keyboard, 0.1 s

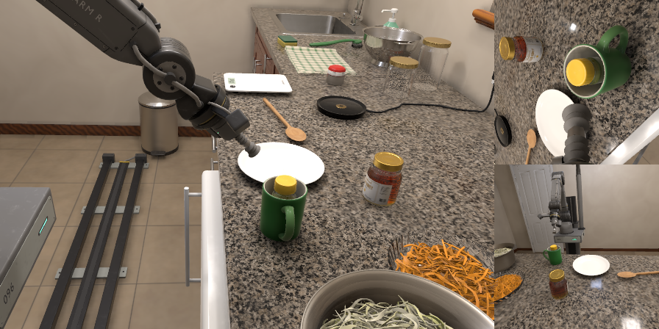R 33 339 620, 67 72 16, -47 58 -66, 40. Base. Camera 510, 3 51 86, 100 -6 0

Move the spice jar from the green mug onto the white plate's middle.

> d7 f1 w1 k1 j3
